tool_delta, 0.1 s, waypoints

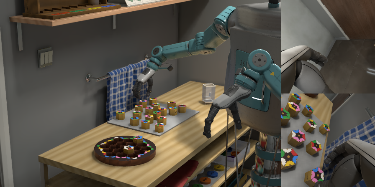R 16 696 2238, -5 100 6, -78 0 -63, 45, tips 15 17 124, 21 77 125, 4 77 126. L 247 508 1298, 0 100 0, 89 0 46, 96, tips 15 12 123, 21 -106 124, 4 -106 125. Base. Camera 767, 0 29 96, 100 0 0

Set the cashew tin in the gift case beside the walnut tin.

R501500510500500500499t500501500i500499500m500498499 B500500500
